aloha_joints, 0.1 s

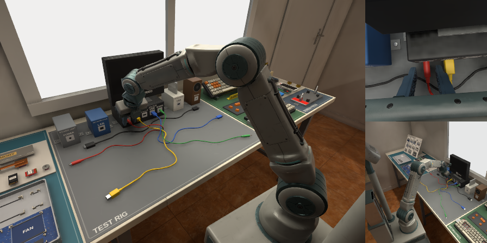R joints -31 31 -1 87 -14 40 33, 635 288 44, 42 5 -91, 11 -99 0, 33. Torso joints 340. Camera -73 477 505, 71 -45 -54, -51 -86 4
[-0.539, 0.539, -0.023, 1.512, -0.249, 0.702, 0.573, 0.30, 0.340]

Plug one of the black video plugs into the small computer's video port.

[-0.545, 0.535, -0.029, 1.509, -0.250, 0.712, 0.585, 0.30, 0.340]
